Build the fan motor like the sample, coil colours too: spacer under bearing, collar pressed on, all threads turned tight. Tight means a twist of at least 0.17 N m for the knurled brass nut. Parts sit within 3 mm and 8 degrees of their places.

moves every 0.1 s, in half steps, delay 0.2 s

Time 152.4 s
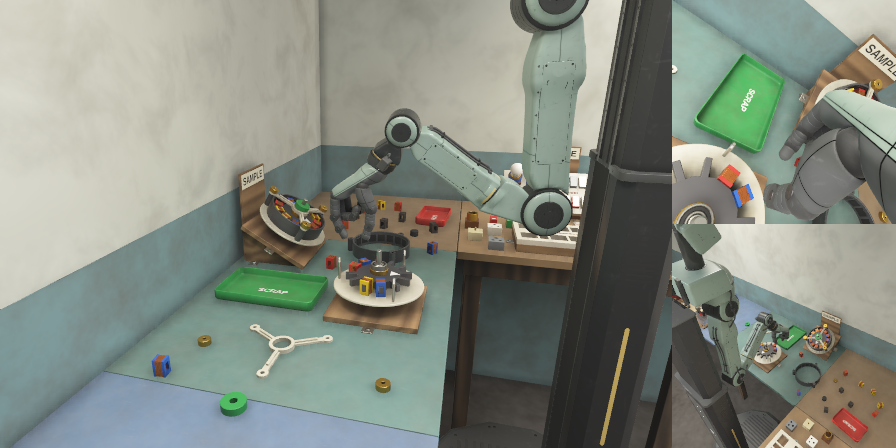C518 R513588513509600497408510538019t519529649i520583650m508552589r486549580e610570492

R495500582501476498500
R495500589501474498500
R495500599500472497500
R494498606500470497500
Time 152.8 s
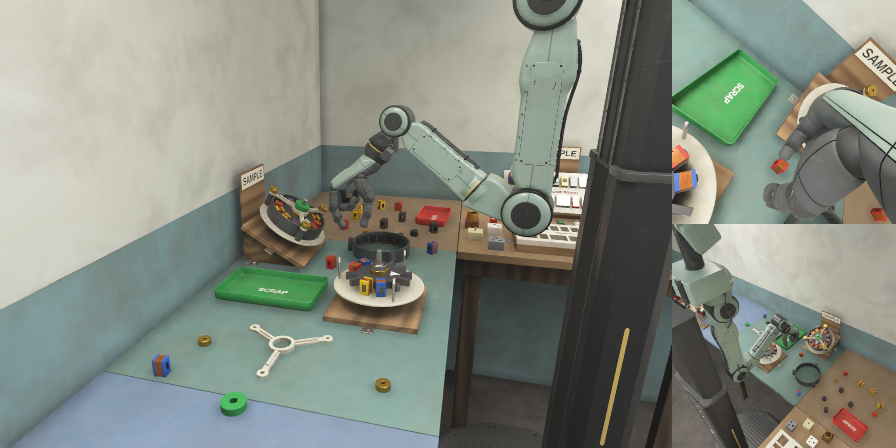C518 R513588531511599498403511521019t519530649i520583650m508552589r486549580e600570496

R494498609501468498500
R494500609501468498500
R496500608501470498500
R494498606501470498500
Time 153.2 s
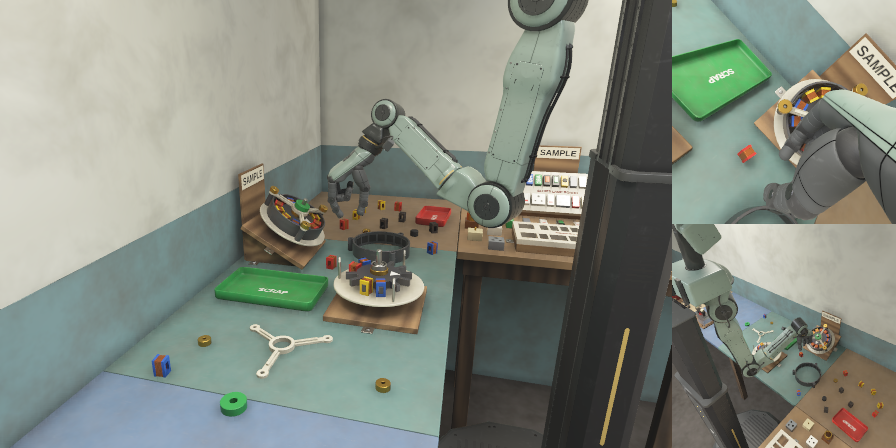C518 R512588555512599501401512497019t519530649i520583650m508552590r486549580e587568510

R494500606502470497500
R496500608502468497500
R496498608501468498500
R494498604501470498500
